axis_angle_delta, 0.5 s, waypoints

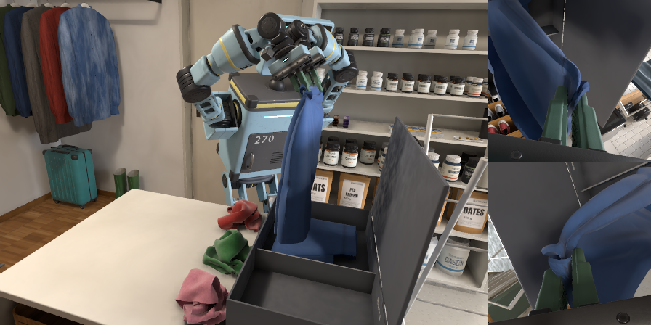R 578 -183 1342, 49 30 -82, -62 -53 -57, 7. L 492 -82 1343, 63 8 -77, 62 54 57, 7. Base. Camera 1327 -712 1467, -85 39 -35, 41 91 4

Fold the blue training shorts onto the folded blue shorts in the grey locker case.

right position: 0.0 -0.2 0.0; rotation: -0.37 -0.93 0.02 0.3; gripper: 0.5
left position: -0.1 0.0 0.0; rotation: 0.50 0.02 0.86 0.6; gripper: 0.6
base: 0.5 3.5 7.2
